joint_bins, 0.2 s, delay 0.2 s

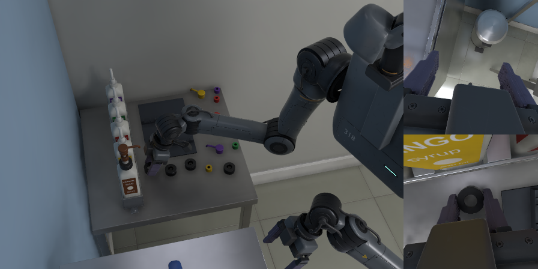R joints 4 5 49 90 -39 -75 14, 412 -554 798, 32 -13 -94, -39 -92 0, 39. L joints 12 19 -57 132 -1 -100 45, 349 -3 976, 47 -15 -87, -30 -96 0, 94. Torso joints 477. Base. Camera 864 371 2243, -36 -51 -78, -81 58 0

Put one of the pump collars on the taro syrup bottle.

149 130 152 139 129 98 129 78 128 128 128 128 128 128 128 255 128 128 128 128
